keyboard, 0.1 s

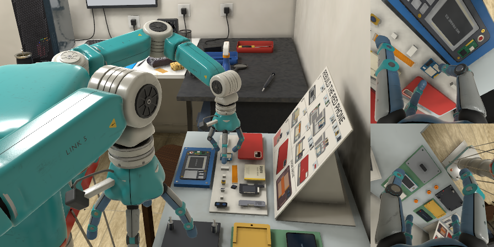R -83 401 456, 0 100 0, 2 0 100, 126, tips 0 -73 123, 72 0 123, 0 72 123, -72 0 123. L 96 642 1093, 0 100 0, -99 0 15, 37, tips 0 25 123, 93 0 112, 0 -25 123, -93 0 112. Base. Camera 687, -2 45 89, 100 5 0

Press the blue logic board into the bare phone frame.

L> f5
